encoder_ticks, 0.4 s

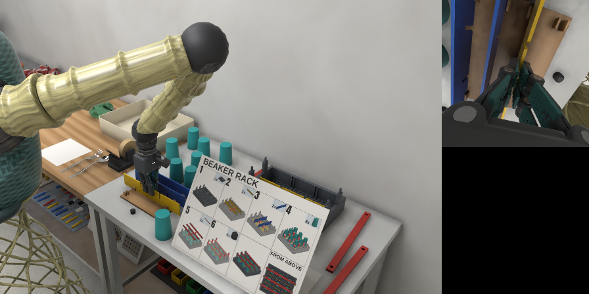R joints 115 30 33 133 -105 -44 -7, 493 -142 54, 0 0 -100, -97 -24 0, 3. Torso joints 774. Camera -37 -1252 926, 52 69 -50, 80 -59 2
3359,2395,2418,3560,856,1551,1973,3,774

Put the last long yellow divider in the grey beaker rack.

3372,2396,2419,3566,871,1550,1967,0,774
